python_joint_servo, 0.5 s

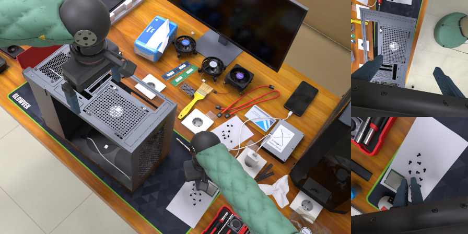R joints 4 88 -21 111 82 -86 17, 530 -648 19, -19 -6 -98, -10 99 -4, 8. L joints 124 -6 -96 83 -55 85 131, 590 -357 466, -1 0 -100, -71 71 0, 110. Torso joints 600. Camera 109 -434 1139, 52 -12 -85, -8 -99 9
right.servo_j([0.067, 1.538, -0.373, 1.945, 1.434, -1.495, 0.305])
right.gripper.move(0.008)
left.servo_j([2.163, -0.106, -1.670, 1.446, -0.966, 1.492, 2.285])
left.gripper.move(0.110)
torso.move(0.600)

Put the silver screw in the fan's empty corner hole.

right.servo_j([0.071, 1.532, -0.373, 1.945, 1.425, -1.505, 0.308])
right.gripper.move(0.005)
